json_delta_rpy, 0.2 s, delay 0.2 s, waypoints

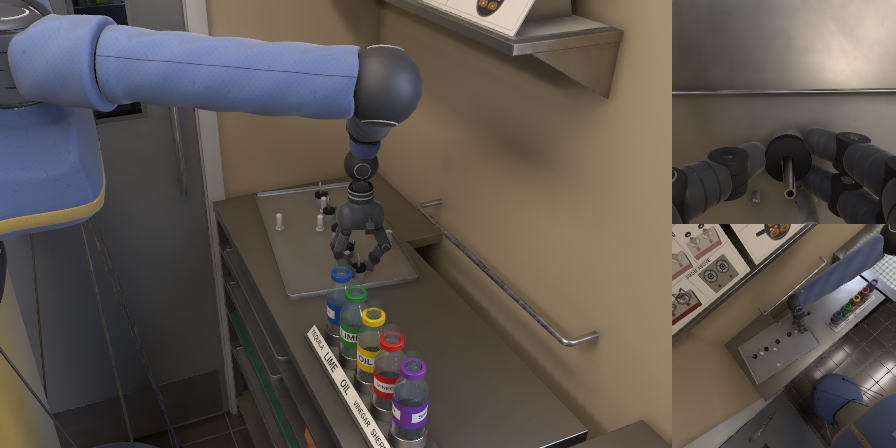R 710 -109 41, 0 0 -100, -98 18 0, 24, tips 0 -24 176, 15 23 178, -15 23 178. Base. Camera 197 -1327 919, 30 81 -50, 94 -35 0

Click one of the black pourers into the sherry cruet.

{"arm": {"position": {"x": 0.0, "y": 0.0, "z": 30.0}, "rotation": {"roll": 0.1, "pitch": -0.2, "yaw": -0.1}, "grip": 0.06, "thumb": {"thumb_x": 0.0, "thumb_y": 23.8, "thumb_z": -10.5}, "index": {"index_x": 0.0, "index_y": -21.0, "index_z": -8.1}, "middle": {"middle_x": 0.0, "middle_y": -20.1, "middle_z": -7.1}}, "base": {"forward": 0.2, "left": -0.1, "turn_left": 0.0}}
